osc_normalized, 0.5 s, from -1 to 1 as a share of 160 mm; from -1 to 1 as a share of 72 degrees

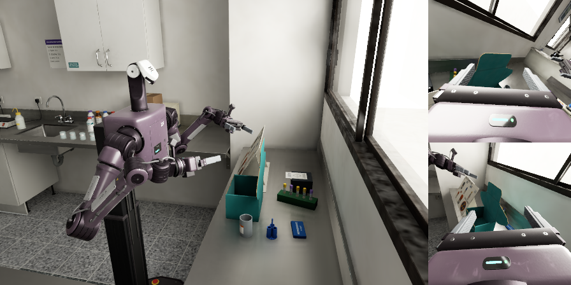R 406 -170 393, 56 82 -10, 80 -50 32, 110. L 470 260 377, 72 -69 -9, -64 -71 31, 110. Base. Camera 704 -1169 837, -24 91 -34, 97 25 -3

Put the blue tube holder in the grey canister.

[-0.024, 0.007, 0.008, 0.000, 0.000, 0.000, -1.00, -0.024, 0.007, 0.008, 0.000, 0.000, 0.000, -1.00, 0.072, -0.017, 0.003]
